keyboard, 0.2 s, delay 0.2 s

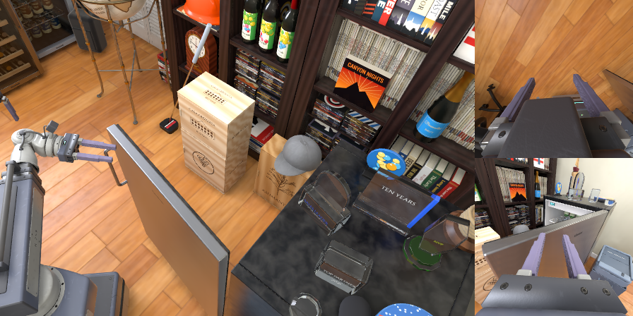R -340 838 628, 99 15 -2, -2 0 -100, 35. L -873 1040 936, 0 100 0, 99 0 10, 80. Camera 1697, 5 80 60, 100 -6 0

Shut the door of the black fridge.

R> a25 f27 w11 q4 j7
